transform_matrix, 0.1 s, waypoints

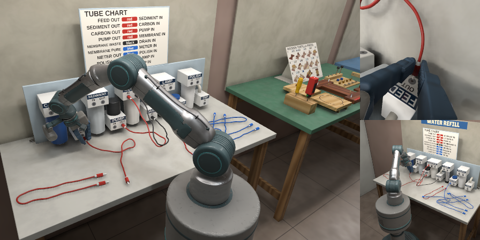R 545 404 48, 20 -28 -94, -25 91 -33, 12. Base. Camera -626 431 796, 80 -35 -49, -37 -93 6
matrix: -0.948 -0.246 0.202 0.545 -0.297 0.912 -0.282 0.404 -0.115 -0.327 -0.938 0.048; gripper: 0.012
base: 0.000 0.000 0.000

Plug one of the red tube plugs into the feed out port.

matrix: -0.948 -0.245 0.204 0.559 -0.296 0.913 -0.281 0.407 -0.117 -0.327 -0.938 0.050; gripper: 0.002
